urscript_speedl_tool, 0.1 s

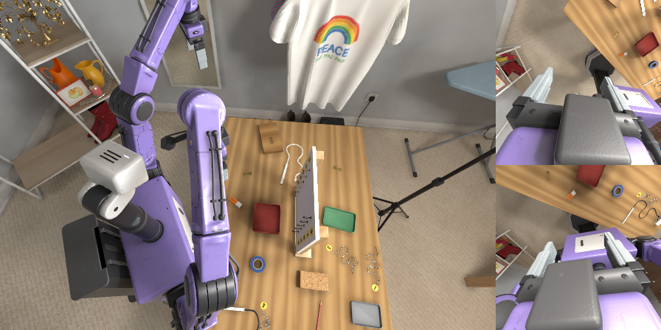R -89 568 302, 0 100 0, 44 0 -90, 94. L -169 539 692, 0 100 0, 44 0 -90, 94. Base. Camera 1831, 0 89 46, 100 0 0

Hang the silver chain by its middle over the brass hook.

speedl(in_tool([0.000, 0.000, 0.000, 0.00, 0.00, 0.00]), a=5) # right
rq_move(0) # right
speedl(in_tool([0.000, 0.000, 0.000, 0.00, 0.00, 0.00]), a=5) # left
rq_move(0) # left
set_base([0.173, 0.002, 0.31])
